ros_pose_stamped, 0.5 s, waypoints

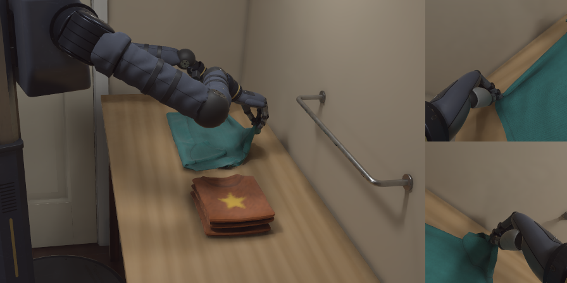R 639 -170 110, 26 -7 -96, 92 -28 27, 0, tips 15 43 125, 22 53 126, 4 50 127, -12 47 122, -28 49 109. L 700 127 37, 17 -7 -98, -92 35 -18, 0, tips 13 -49 124, 22 -47 125, 3 -52 127, -13 -47 122, -28 -49 110. Camera -372 -1442 864, 49 74 -46, 85 -52 7
right_pose: {position: {x: 0.6395, y: -0.1700, z: 0.1099}, orientation: {x: 0.794, y: 0.592, z: 0.087, w: 0.107}}
right_gripper: {position: 0.0000}
right_thumb: {thumb_x: 0.0154, thumb_y: 0.0428, thumb_z: 0.1251}
right_index: {index_x: 0.0221, index_y: 0.0525, index_z: 0.1260}
right_middle: {middle_x: 0.0042, middle_y: 0.0496, middle_z: 0.1267}
right_ring: {ring_x: -0.0123, ring_y: 0.0472, ring_z: 0.1217}
right_little: {little_x: -0.0279, little_y: 0.0485, little_z: 0.1091}
left_pose: {position: {x: 0.6996, y: 0.1272, z: 0.0367}, orientation: {x: -0.564, y: 0.821, z: -0.076, w: 0.052}}
left_gripper: {position: 0.0000}
left_thumb: {thumb_x: 0.0131, thumb_y: -0.0485, thumb_z: 0.1237}
left_index: {index_x: 0.0218, index_y: -0.0470, index_z: 0.1246}
left_middle: {middle_x: 0.0026, middle_y: -0.0521, middle_z: 0.1270}
left_ring: {ring_x: -0.0128, ring_y: -0.0469, ring_z: 0.1219}
left_little: {little_x: -0.0279, little_y: -0.0489, little_z: 0.1095}

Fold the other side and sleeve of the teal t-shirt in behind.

right_pose: {position: {x: 0.6086, y: -0.1605, z: 0.1218}, orientation: {x: 0.756, y: 0.637, z: 0.102, w: 0.115}}
right_thumb: {thumb_x: 0.0223, thumb_y: 0.0885, thumb_z: 0.0959}
right_index: {index_x: 0.0184, index_y: 0.0260, index_z: 0.1114}
right_middle: {middle_x: 0.0053, middle_y: 0.0337, middle_z: 0.1170}
right_ring: {ring_x: -0.0125, ring_y: 0.0477, ring_z: 0.1216}
left_pose: {position: {x: 0.6897, y: 0.1303, z: 0.0426}, orientation: {x: -0.564, y: 0.816, z: -0.106, w: 0.071}}
left_gripper: {position: 0.0005}
left_thumb: {thumb_x: 0.0215, thumb_y: -0.0906, thumb_z: 0.0966}
left_index: {index_x: 0.0174, index_y: -0.0233, index_z: 0.1107}
left_middle: {middle_x: 0.0056, middle_y: -0.0354, middle_z: 0.1180}
left_ring: {ring_x: -0.0127, ring_y: -0.0472, ring_z: 0.1219}
